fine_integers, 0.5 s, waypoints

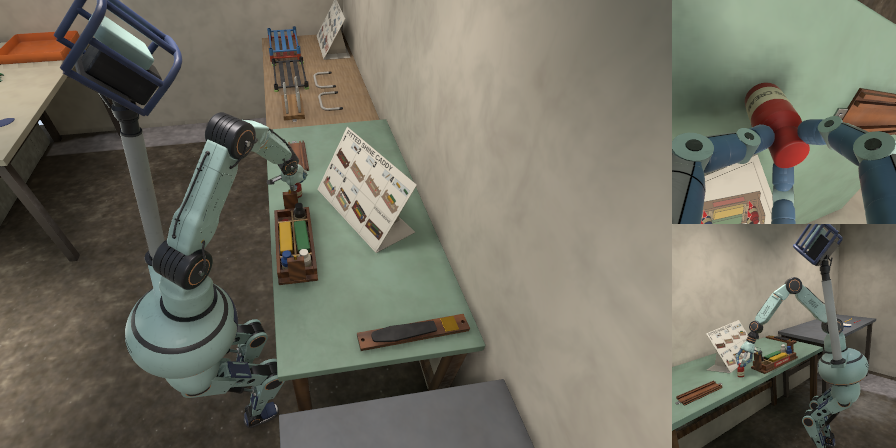R 453 377 79, 25 42 -87, 45 75 49, 25, tips 0 -17 144, 20 9 146, -19 10 146. Base. Camera 35 -799 1139, 31 61 -73, 89 -46 -1
45286,37705,7930,7875,28090,7296,2455,0,-1733,14413,1967,946,14557,-1908,1027,14609,0,0,0

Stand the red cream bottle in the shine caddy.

44939,37404,13070,7705,28086,7253,876,0,-243,13662,-533,-254,13057,694,-337,12989,3,21,-1
